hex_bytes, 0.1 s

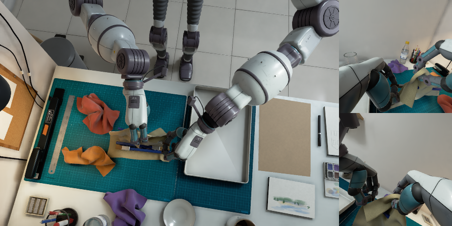R -83 843 174, 6 88 -48, -8 -47 -88, 0, tips 22 50 151, 30 69 153, 6 69 153. L -8 900 152, -63 77 12, 19 0 98, 0, tips 24 -47 133, 29 -66 135, 9 -54 86. Base. Camera 1038, 1 96 29, 100 -1 0

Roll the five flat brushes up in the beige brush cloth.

800800800800800800FF48008008008008008008008008007E47FD7E1800800800FFF800800800800800800800800800800800800
